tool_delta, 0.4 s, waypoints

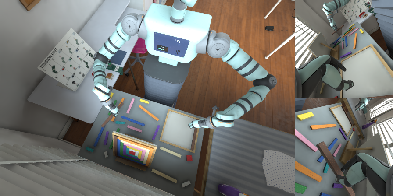R -220 811 249, -31 94 -17, 79 16 -60, 6, tips 13 24 104, 13 50 105, 6 37 54. L 283 808 172, 0 100 -1, 99 0 10, 19, tips 12 -17 105, 13 -61 106, 5 -37 62. Base. Camera 940, 0 91 41, 100 0 0

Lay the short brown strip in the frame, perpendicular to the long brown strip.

R508513487501502505494t501506498i501494498m500501498 L500500500500500500501t500500500i500500500m500500500 B500500500
